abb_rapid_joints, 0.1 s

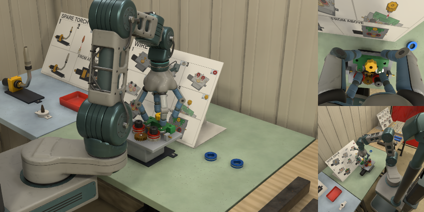R joints 49 -70 6 116 0 58 144, 475 -9 960, 0 0 -100, -54 -84 0, 75, tips 0 -47 157, 47 0 157, 0 47 157, -48 0 158. Torso joints 574. Base. Camera -474 -1022 1631, 62 66 -42, 73 -68 -1
MoveAbsJ [48.7,-69.9,6.4,115.6,0.5,58.1,143.7], vmax, fine, tool0;
g_MoveTo 75.5;
Set_thumb [0.0,-47.2,157.3];
Set_index [47.4,0.0,157.5];
Set_middle [0.0,47.3,157.4];
Set_ring [-47.6,0.0,157.7];
Set_torso [574.2];
Set_base [0.0,0.0,0.0];

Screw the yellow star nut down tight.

MoveAbsJ [48.3,-69.5,4.5,114.2,0.5,61.3,143.7], vmax, fine, tool0;
g_MoveTo 75.6;
Set_thumb [0.0,-47.6,157.4];
Set_index [48.3,0.0,157.7];
Set_middle [0.0,48.1,157.5];
Set_ring [-47.7,0.0,157.6];
Set_base [0.1,0.0,0.0];
